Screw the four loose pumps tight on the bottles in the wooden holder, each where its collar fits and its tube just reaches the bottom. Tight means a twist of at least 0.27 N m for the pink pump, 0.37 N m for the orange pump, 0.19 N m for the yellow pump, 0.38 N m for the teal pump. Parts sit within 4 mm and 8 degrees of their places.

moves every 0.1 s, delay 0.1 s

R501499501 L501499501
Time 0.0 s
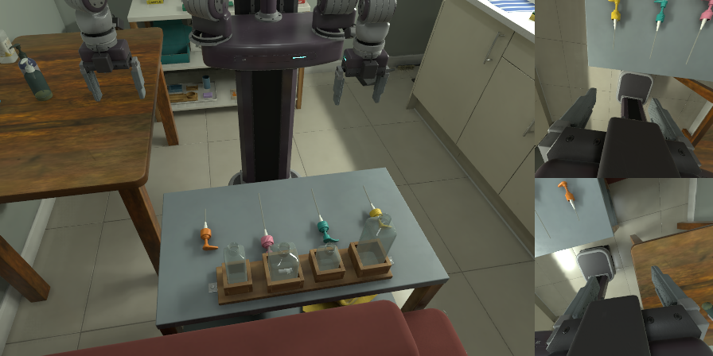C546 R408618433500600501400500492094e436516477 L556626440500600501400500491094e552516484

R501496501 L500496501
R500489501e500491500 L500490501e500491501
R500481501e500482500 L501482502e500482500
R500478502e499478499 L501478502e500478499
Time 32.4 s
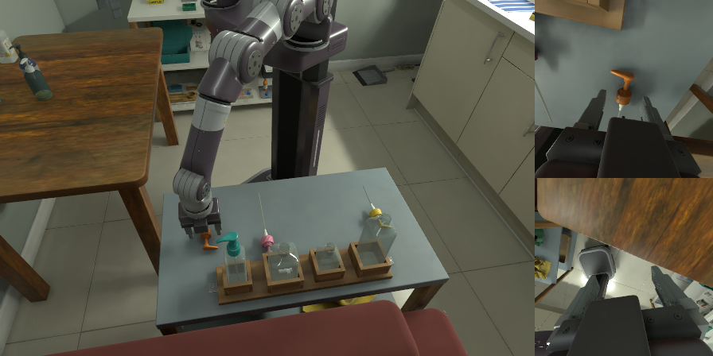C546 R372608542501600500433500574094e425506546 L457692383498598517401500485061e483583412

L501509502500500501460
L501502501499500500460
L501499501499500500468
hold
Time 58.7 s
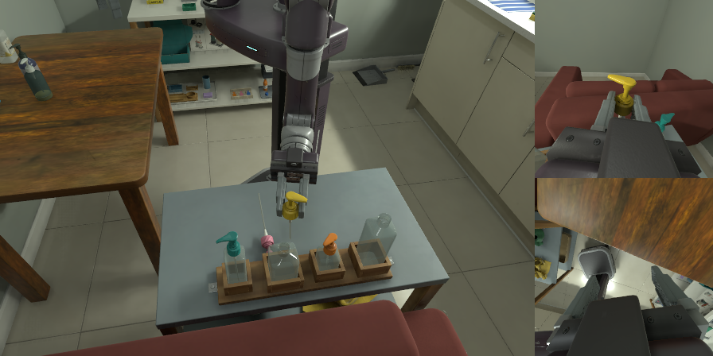C546 R372608542501600500433500574094e425507546 L508631351487521403401502514031e516551415

hold
L501499501
hold
hold
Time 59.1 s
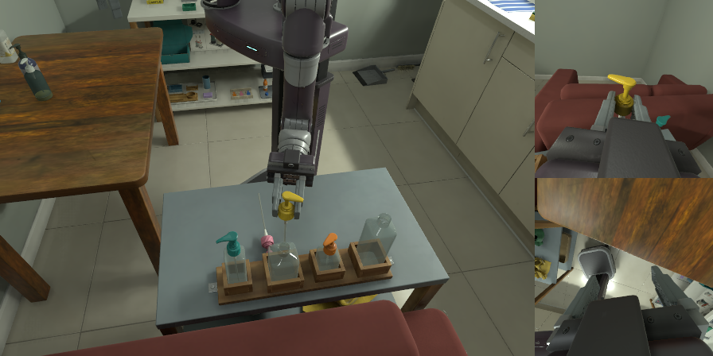C546 R372608542501600500433500574094e425507546 L506631351486517402401500514031e515553414

hold
L501499500
hold
L501499500
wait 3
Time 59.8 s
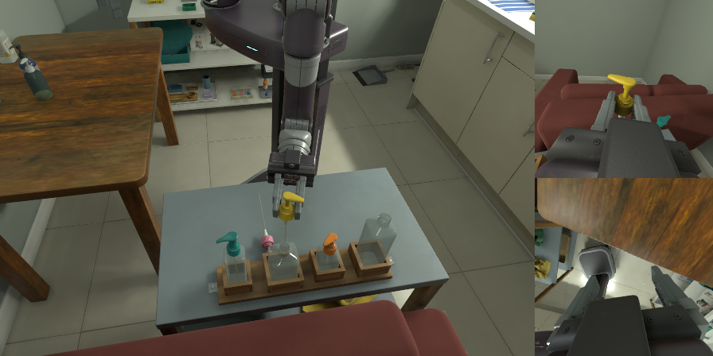C546 R372608542501600500433500574094e425507546 L506631350486517402401500514031e516553414

L500507502501500500500
L501517502501500501500
L501529502501500501500
L501539501502500500500
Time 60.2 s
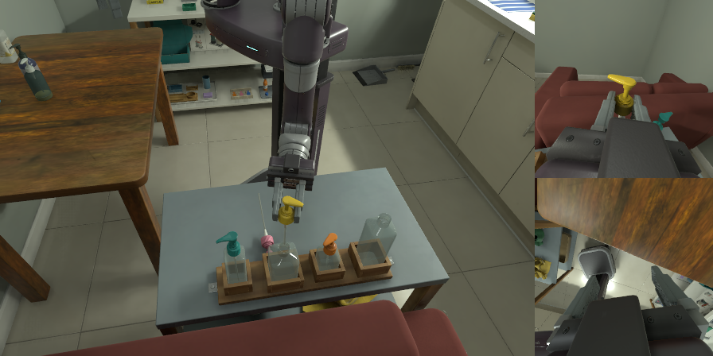C546 R372608542501600500433500574094e425507546 L506636350486518403401499514031e515556413

L500545500505500499500
L500547499509500499500
L501538501509500499500
L501527502506500499500
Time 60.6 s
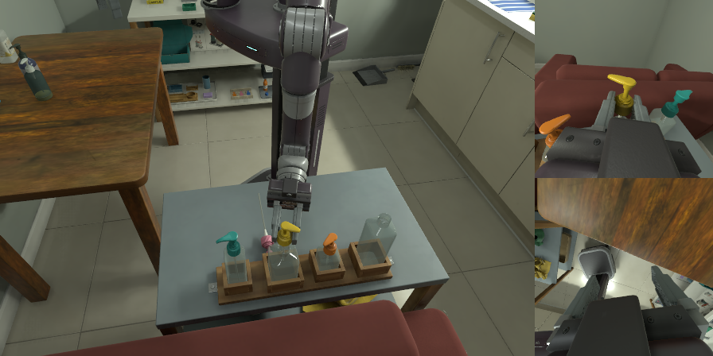C546 R372608541501600500433500574094e425507546 L506654350486526404401499514031e515570410

L501515502503500499500
L500507502
hold
hold
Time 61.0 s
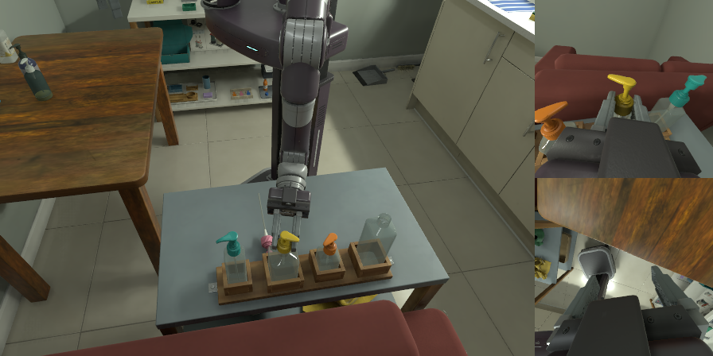C546 R372608542501600500433500574094e425507546 L506660350486530406401500514031e515575410

hold
L501500500
L500502501
L500502502
L500500503
L501499504
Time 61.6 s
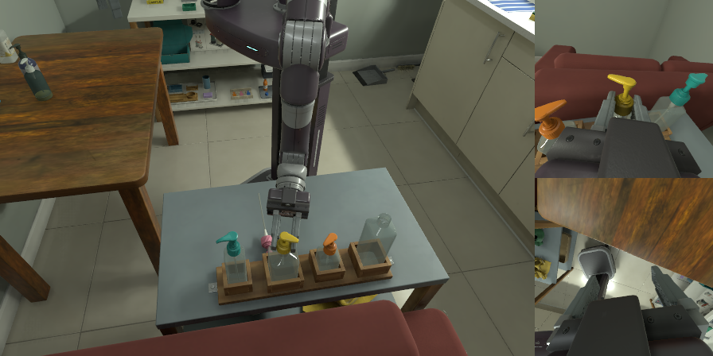C546 R372608542501600500433500574094e425507546 L506661350486530406401500514031e515576410

L501500504499500499500
L501502502497500500500
L501503500495500501500
L501502500496500501500
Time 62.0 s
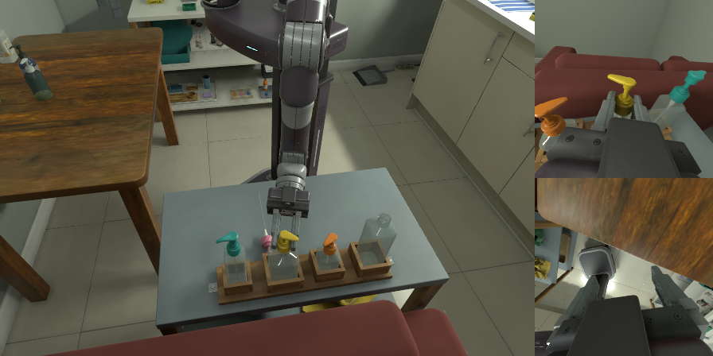C546 R372608542501600500433500574094e425507546 L506662351486528405401500514031e515577410

hold
hold
hold
L500500500497500500500
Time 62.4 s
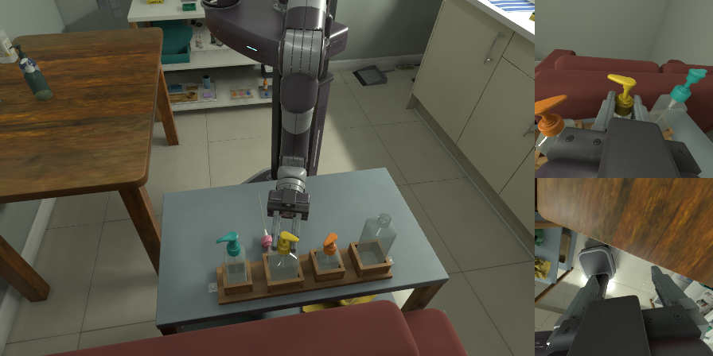C546 R372608542501600500433500574094e425507546 L506662351486525404401500514031e515580410

L500503501494500500500
L501504502494500500500
L501503502496500500526
hold
